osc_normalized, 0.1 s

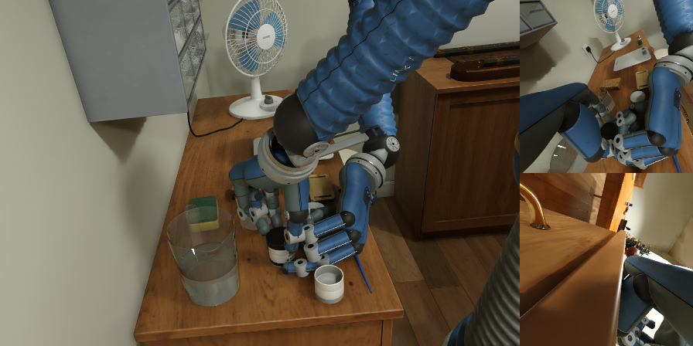R 738 119 17, 95 17 -28, -18 98 0, 35, tips 27 33 198, 27 117 200, 11 70 120, -19 65 107. L 751 124 73, 0 0 -100, -47 88 0, 48, tips 27 -38 198, 41 -112 200, 11 -111 199, -19 -69 90. Camera 759 775 578, 2 -87 -50, -99 3 -10

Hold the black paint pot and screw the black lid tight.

[0.000, 0.000, 0.000, 0.000, 0.000, 0.000, 0.54, 0.000, 0.000, 0.000, 0.000, 0.000, 0.000, 0.000, 0.000, 0.000, 0.000, 0.000, 0.000, -0.001, 0.002, -0.012, 0.000, 0.000, 0.000, 0.58, 0.000, 0.000, 0.000, 0.000, 0.000, 0.000, 0.000, 0.000, 0.000, 0.000, 0.000, 0.000]
